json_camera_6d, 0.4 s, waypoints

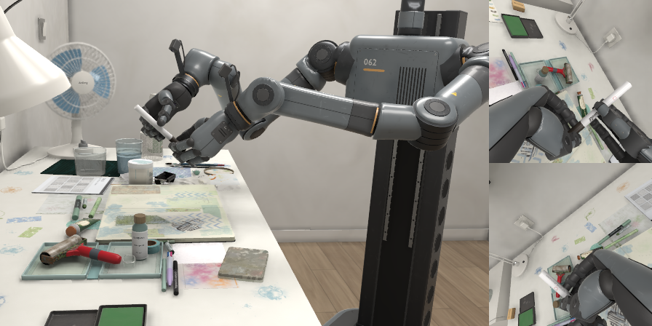R -191 -82 1083, 6 58 -81, -83 49 28, 7, tips 16 32 123, 24 56 125, 6 55 124, -13 53 122. L -143 -41 1103, -70 18 69, 39 -71 58, 7, tips 18 -34 123, 24 -58 125, 6 -56 125, -13 -50 121. Camera 415, 5 -97 -23
{"right": {"position": [-0.191, -0.082, 1.083], "rotation": [-0.561, -0.656, -0.506, -0.826, 0.487, 0.284], "gripper": 0.007, "thumb": [0.016, 0.032, 0.123], "index": [0.024, 0.056, 0.125], "middle": [0.006, 0.055, 0.124], "ring": [-0.013, 0.053, 0.122]}, "left": {"position": [-0.143, -0.041, 1.103], "rotation": [-0.597, -0.677, -0.430, 0.393, -0.714, 0.579], "gripper": 0.007, "thumb": [0.018, -0.034, 0.123], "index": [0.024, -0.058, 0.125], "middle": [0.006, -0.056, 0.125], "ring": [-0.013, -0.050, 0.121]}}

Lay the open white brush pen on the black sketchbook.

{"right": {"position": [-0.195, -0.088, 1.080], "rotation": [-0.551, -0.670, -0.497, -0.833, 0.479, 0.278], "gripper": 0.000, "thumb": [0.022, 0.068, 0.107], "index": [0.022, 0.035, 0.116], "middle": [0.006, 0.047, 0.120], "ring": [-0.012, 0.047, 0.119]}, "left": {"position": [-0.141, -0.036, 1.106], "rotation": [-0.604, -0.673, -0.426, 0.391, -0.717, 0.577], "gripper": 0.000, "thumb": [0.018, -0.052, 0.116], "index": [0.023, -0.044, 0.119], "middle": [0.006, -0.048, 0.120], "ring": [-0.013, -0.047, 0.119]}}
